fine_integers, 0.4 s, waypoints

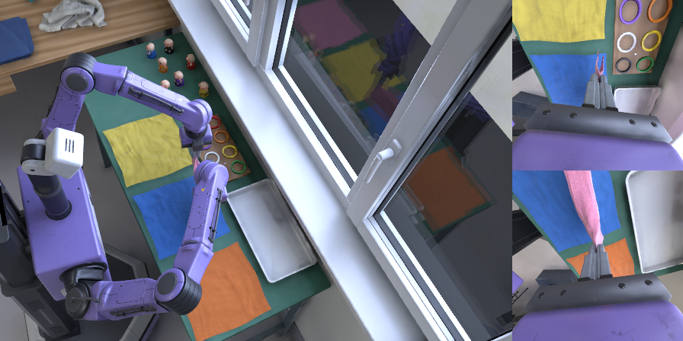R 459 -62 914, 0 -1 -100, 99 -10 0, 2. L 480 147 913, 0 -1 -100, 99 -11 0, 4. Base. Camera 196 -727 2410, 26 43 -86, 93 -34 11
45895,-6239,91381,23311,21007,-93,244,47984,14657,91307,23394,20914,-118,363,0,0,0

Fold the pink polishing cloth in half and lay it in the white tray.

45885,-6440,91367,23310,21021,-74,0,48067,14449,91305,23394,20936,-103,283,-1,0,405
